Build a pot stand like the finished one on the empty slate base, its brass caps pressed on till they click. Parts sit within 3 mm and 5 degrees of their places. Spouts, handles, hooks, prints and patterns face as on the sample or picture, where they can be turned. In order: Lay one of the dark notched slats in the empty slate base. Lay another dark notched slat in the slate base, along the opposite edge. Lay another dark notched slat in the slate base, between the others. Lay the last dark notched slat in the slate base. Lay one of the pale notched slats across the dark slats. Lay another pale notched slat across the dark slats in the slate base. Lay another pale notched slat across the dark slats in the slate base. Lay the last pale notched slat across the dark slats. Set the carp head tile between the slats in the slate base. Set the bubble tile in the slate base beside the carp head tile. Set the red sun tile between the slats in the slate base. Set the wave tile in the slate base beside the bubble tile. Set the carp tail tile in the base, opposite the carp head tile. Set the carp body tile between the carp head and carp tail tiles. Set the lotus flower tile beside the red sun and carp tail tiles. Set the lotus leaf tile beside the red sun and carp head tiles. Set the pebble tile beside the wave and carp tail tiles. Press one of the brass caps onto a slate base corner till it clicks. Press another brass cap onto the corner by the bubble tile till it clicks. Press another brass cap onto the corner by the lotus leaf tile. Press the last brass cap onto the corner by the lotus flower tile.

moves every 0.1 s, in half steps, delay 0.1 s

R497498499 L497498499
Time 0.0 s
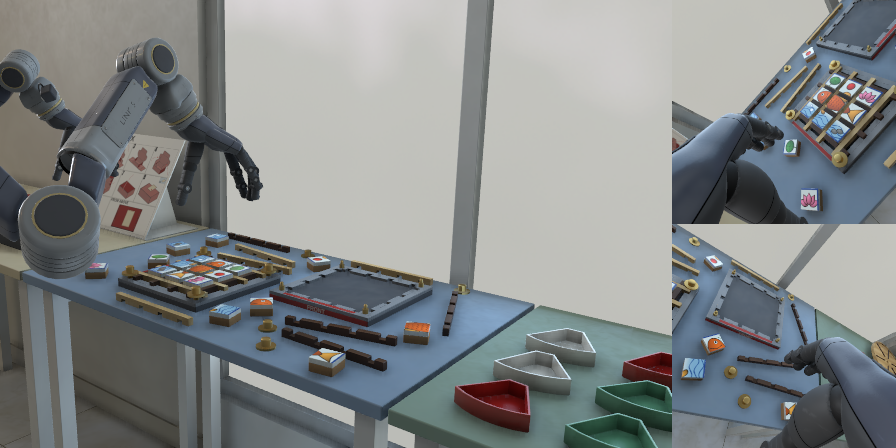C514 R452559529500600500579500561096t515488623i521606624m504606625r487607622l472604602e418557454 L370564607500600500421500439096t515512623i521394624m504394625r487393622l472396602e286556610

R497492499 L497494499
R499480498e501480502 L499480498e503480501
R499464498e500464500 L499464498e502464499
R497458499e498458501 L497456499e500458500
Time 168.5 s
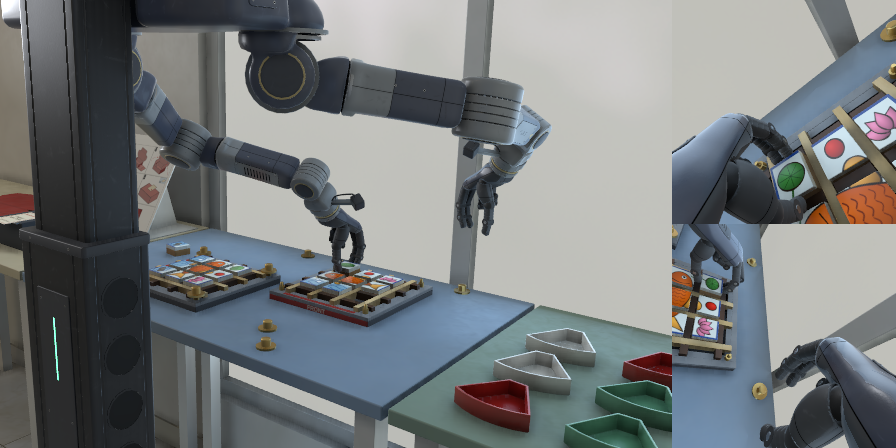C514 R571584597500600500458500591049t515514625i524578625m507579626r490540566l479539560e555520505 L507614625500600502441502419043t515483624i523424625m506424625r490457556l478458551e417550627

R424498487 L496460501498500501500t500502500e503478514
R442498490 L498462501r500500503l500501501
R463498493 L498472501498500501500r500501504l500502505
R481498497 L497486499t500501500r500504505l500501504
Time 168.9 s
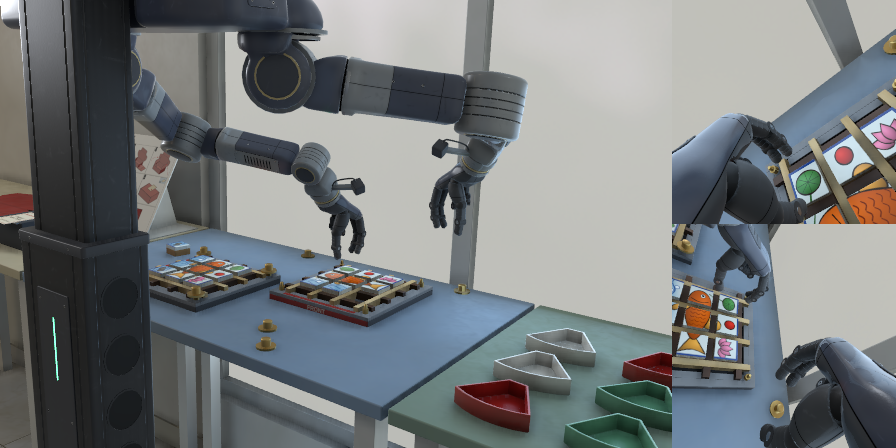C514 R558583595501600500458500591049t515514625i524578625m507579626r490540566l479539560e555518498 L507606625500600501441501419048t515484624i524422625m506422625r490457558l478459551e417546629

R493500498 Lr500502505l500500504
Lr500500504l501501504
Lr500499503l501501504
Lr500500502
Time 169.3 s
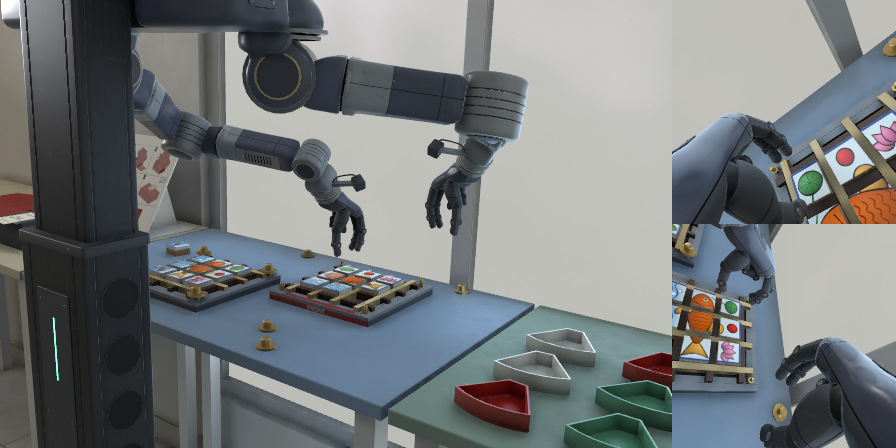C514 R556584594501600500458500591049t515514625i524578625m507579626r490540566l479539560e555518497 L507605625500600500441500419048t515485624i524422625m506422625r490459564l478461557e417546630

Lr500500502
hold
R496498501 Lr500500501
hold
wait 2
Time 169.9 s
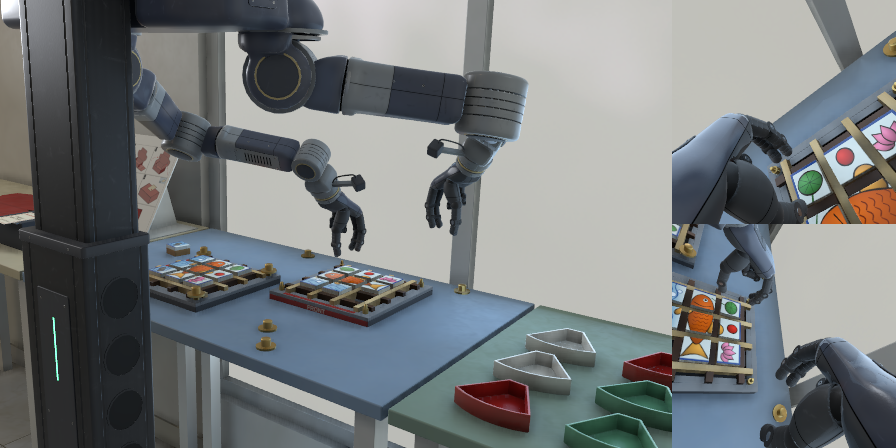C514 R556584595500600500458500591049t515514625i524578625m507579626r490540566l479539560e555518498 L507605625500600500441500419048t515485624i524422625m506422625r490460566l479461559e417546630

B500498495
B501493481
B502486463
B502481452
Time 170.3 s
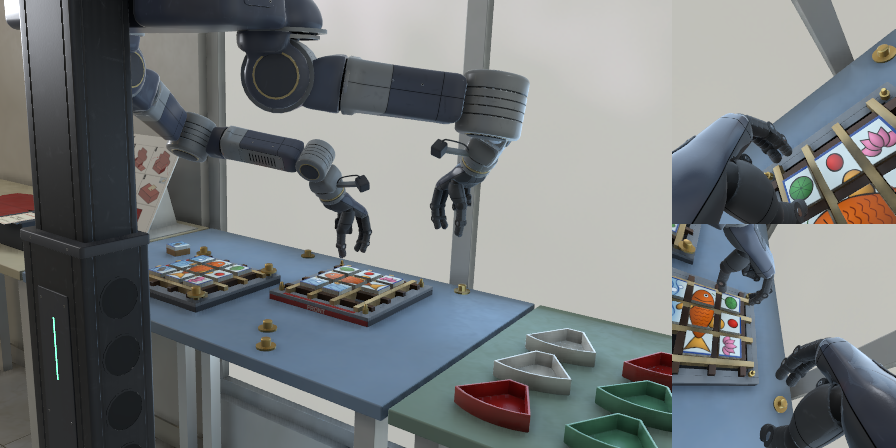C514 R560583589501600500462501592049t515514625i524578625m507579626r490540566l479539560e555518494 L512605621500600500438500421048t515485624i524422625m506422625r490460566l479461559e420546629

B502480451
B501484460
B501491477
hold
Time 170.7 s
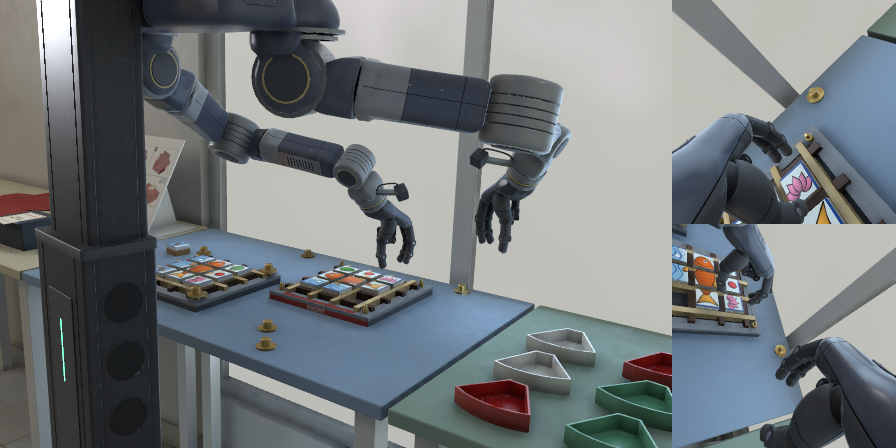C514 R577584564500600501475499597049t515514625i524578625m507579626r490540566l479539560e557518470 L534605602499600501428500431048t515485624i524422625m506422625r490460566l479461559e445546624

R487494510497500499500 L489498511
hold
hold
L503498492500500500500
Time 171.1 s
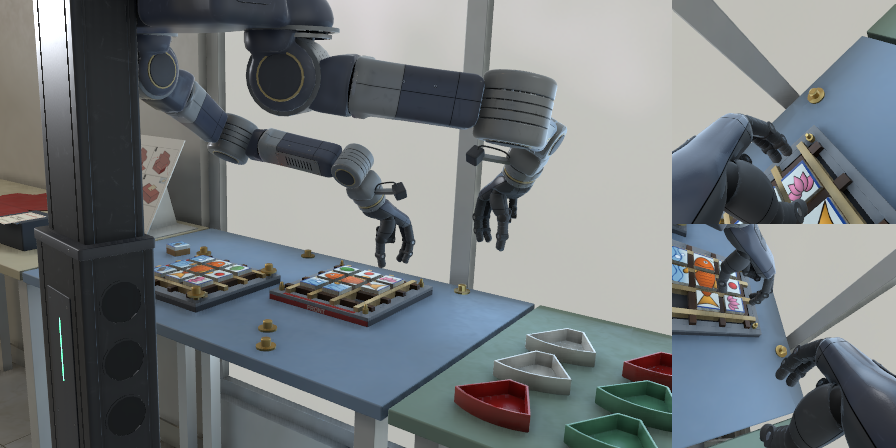C514 R575583566500600499475501597049t515514625i524578625m507579626r490540566l479539560e557518471 L532605605500600500428500431048t515485624i524422625m506422625r490460566l479461559e444546624

hold
hold
hold
hold
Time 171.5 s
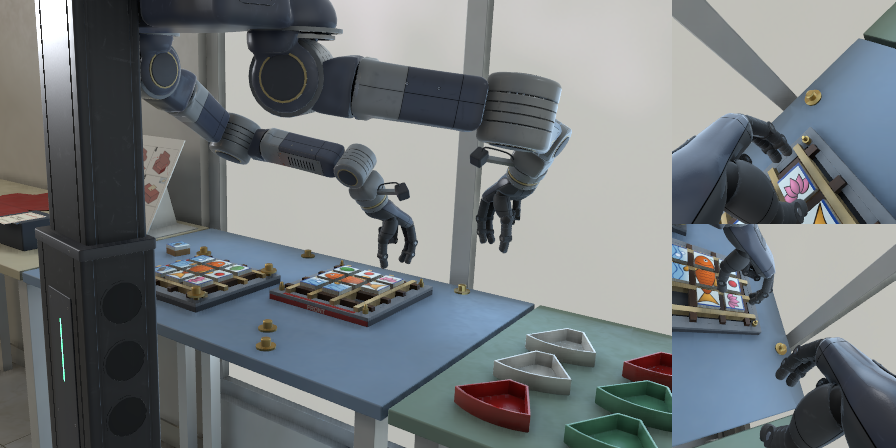C514 R576584565500600499475501597049t515514625i524578625m507579626r490540566l479539560e557518470 L532605604500600500428500430048t515485624i524422625m506422625r490460566l479461559e444546624

L489498504500498500500
L480498508500494500500
L465500516500488500500
R497498499 L450500526500484500500
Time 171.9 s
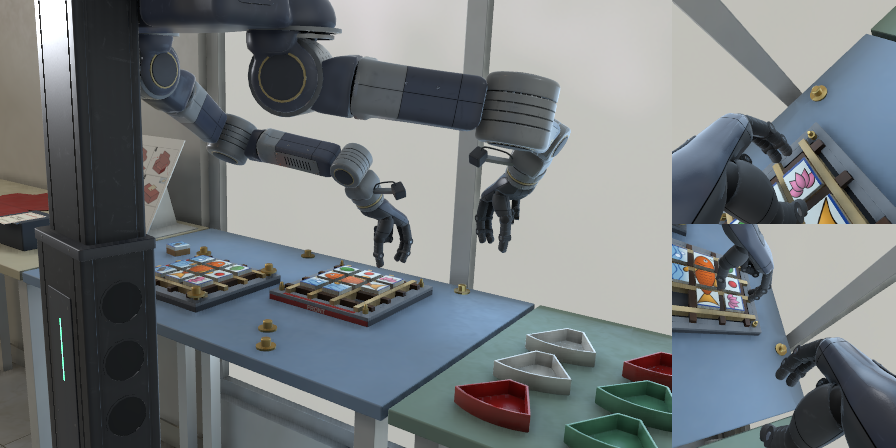C514 R576584565500600499475501597049t515514625i524578625m507579626r490540566l479539560e557518470 L528605606500600500432500427048t515485624i524422625m506422625r490460566l479461559e441547625

L429500539500478500500e445510518
L413502547500472500500e430510519
L405502553500470500500e422512514
L403500553500468500500e418510509
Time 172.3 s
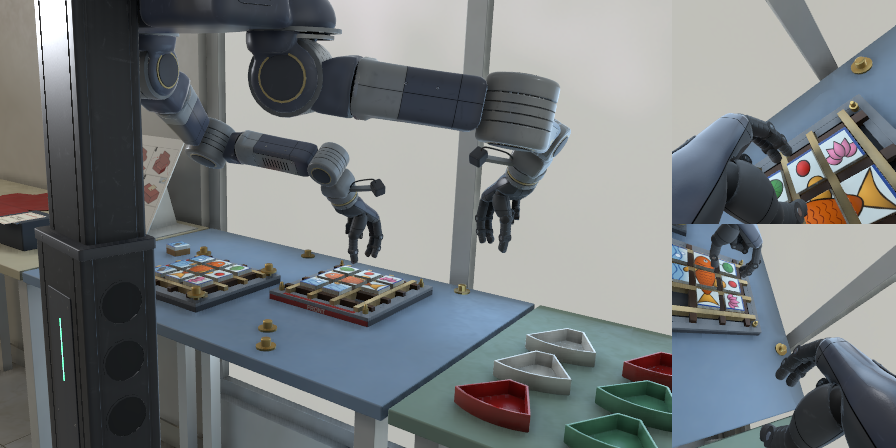C514 R575583565500600499475501597049t515514625i524578625m507579626r490540566l479539560e557518470 L513605615500600500445500416048t515485624i524422625m506422625r490460566l479461559e430549628

L403500553500468500500e418508504
L404502551500468500500e419506502
L403502553500468500500e419502497
L403502553499468503500e420498493
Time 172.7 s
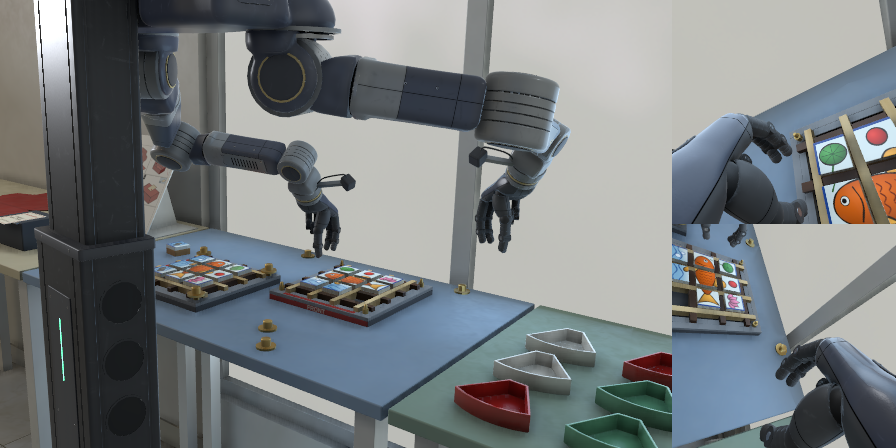C514 R575584565500600499475501597049t515514625i524578625m507579626r490540566l479539560e557518470 L489606628501600500470500404048t515485624i524422625m506422625r490460566l479461559e406551629

L403500553499468503500e422496488
L403500553500468500500e422494483
L403500553500468500500e425492480
L403502553501468502500e431490478
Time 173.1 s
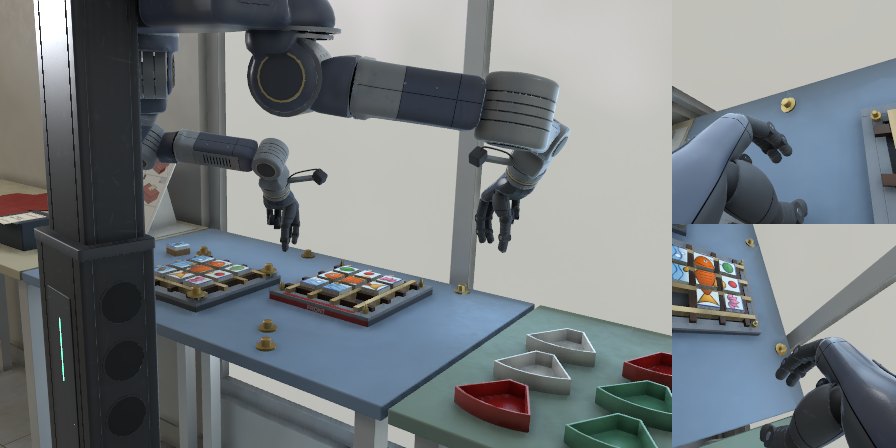C514 R575584565500600499475501597049t515514625i524578625m507579626r490540566l479539560e557518470 L470606639501600500492500400048t515485624i524422625m506422625r490460566l479461559e392550627

L403502553501468502500e434488474
L405500553500468500500e440488472
L405500553500468500500e443488471
L405502553501468502500e450488470
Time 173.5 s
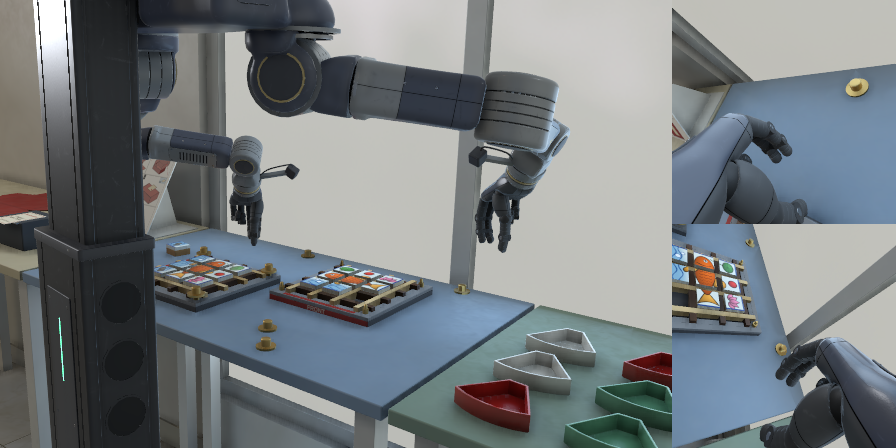C514 R575583565500600499475501597049t515514625i524578625m507579626r490540566l479539560e557518470 L446607653501600500520499402048t515485624i524422625m506422625r490460566l479461559e373547619

L403500553501468502500e454486471
L403500553500468500500e461488472
L405500553500468500500e466490475
L405500553501468502500e474492478
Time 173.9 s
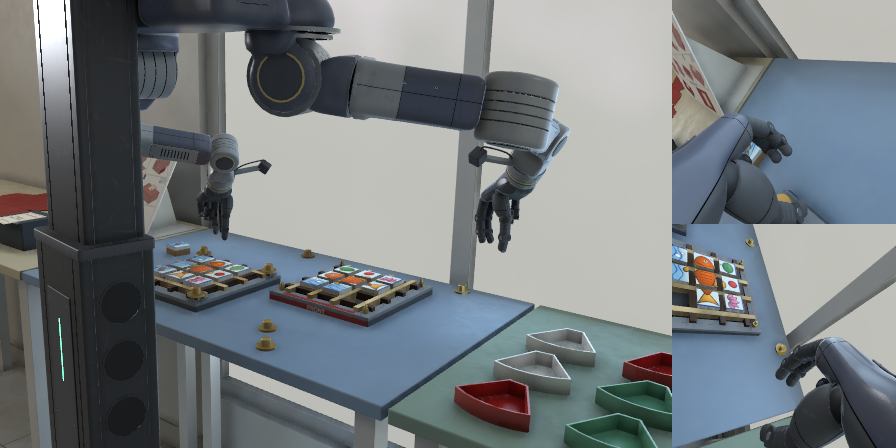C514 R575584565500600499475501597049t515514625i524578625m507579626r490540566l479539560e557518470 L428607663501600500541499409048t515485624i524422625m506422625r490460566l479461559e365545613

L405502553500468500500e480492482
L406504550500468500500e484492487
L416506544501472502500e491496493
L432512535501478502500e497500497
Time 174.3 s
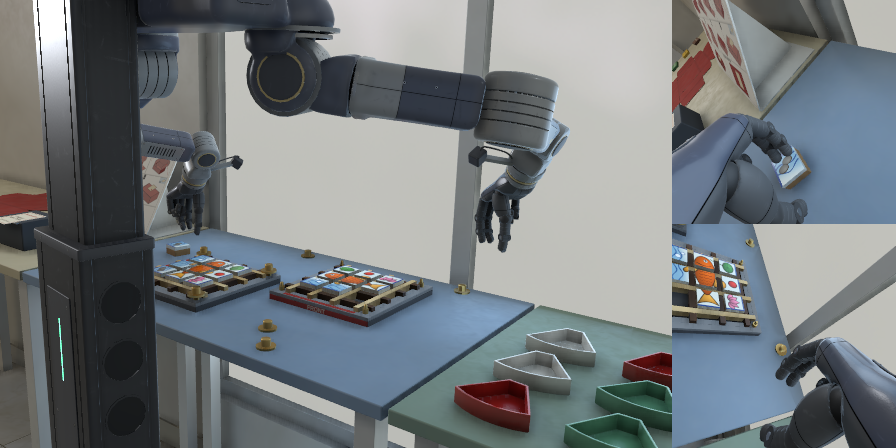C514 R575583565500600499475501597049t515514625i524578625m507579626r490540566l479539560e557518470 L407608675500600499562499421048t515485624i524422625m506422625r490460566l479461559e360543609

L457516521500486500500e501504497
L480516510502494499500e504506499
L493510503
hold
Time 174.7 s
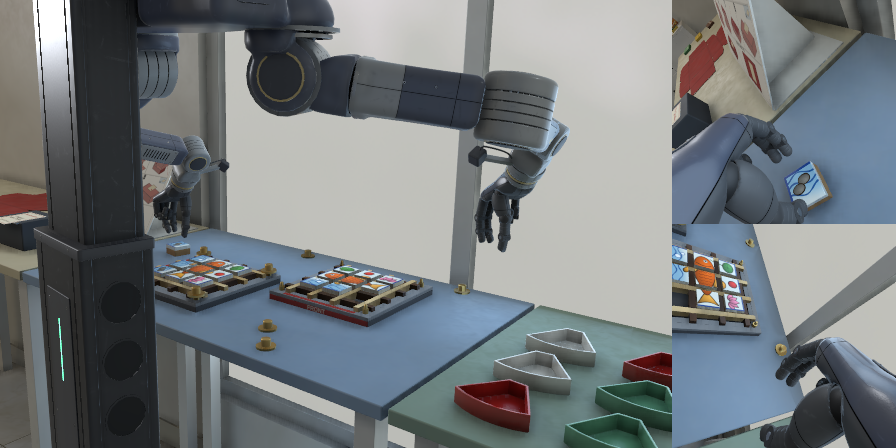C514 R575583566500600499475501597049t515514625i524578625m507579626r490540566l479539560e557518471 L399611680501600500569499427048t515485624i524422625m506422625r490460566l479461559e359543608

hold
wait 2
L501498497
L503498497
hold
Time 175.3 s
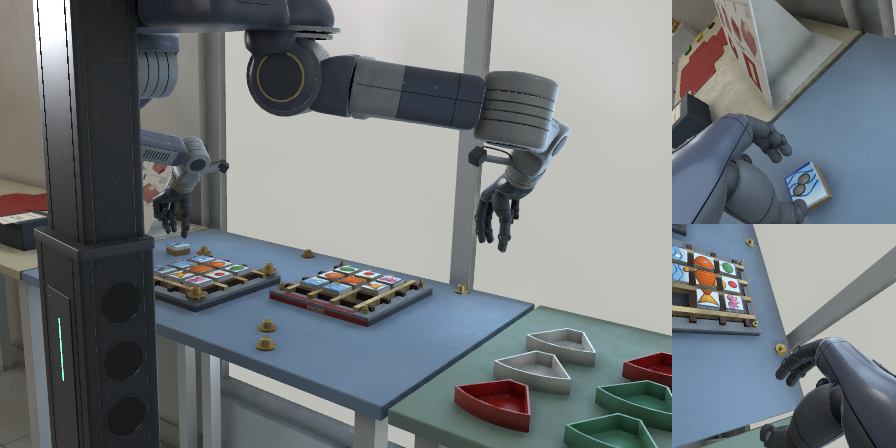C514 R575583566500600499475501597049t515514625i524578625m507579626r490540566l479539560e557518471 L399611680500600500568500427048t515485624i524422625m506422625r490460566l479461559e360544608

hold
hold
Le507516495
Le515542479
Le522560470
